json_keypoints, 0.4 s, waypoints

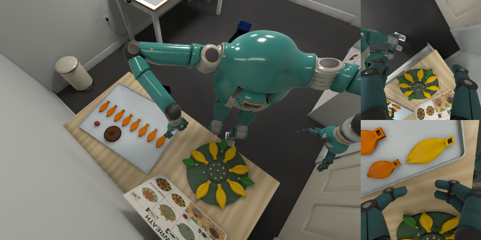R 326 -340 838, 0 0 -100, -79 61 0, 50, tips 0 -34 131, 12 33 132, -12 33 132. L 359 223 1059, 0 1 -100, 93 36 0, 126, tips 0 75 145, 12 -74 147, -12 -74 147. Base. Camera 640 -198 1711, -40 -14 -90, -24 97 -5
{"right": {"points": [325.4, -339.4, 958.3, 353.7, -361.0, 838.4, 297.7, -318.2, 838.1], "thumb": [0.0, -34.5, 131.1], "index": [11.5, 33.1, 131.8], "middle": [-11.5, 33.1, 131.9]}, "left": {"points": [359.0, 222.3, 1178.8, 426.6, 249.9, 1058.8, 290.5, 196.7, 1058.8], "thumb": [0.0, 75.1, 145.4], "index": [11.5, -74.1, 146.5], "middle": [-11.5, -74.1, 146.5]}, "base": [0.0, 0.0, 0.000]}

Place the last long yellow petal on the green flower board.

{"right": {"points": [291.6, -368.9, 949.0, 293.0, -404.1, 829.1, 290.7, -334.3, 828.9], "thumb": [0.0, -35.0, 130.9], "index": [11.5, 33.6, 132.0], "middle": [-11.5, 32.5, 132.4]}, "left": {"points": [359.1, 222.3, 1178.6, 426.7, 250.0, 1058.6, 290.6, 196.7, 1058.7]}}
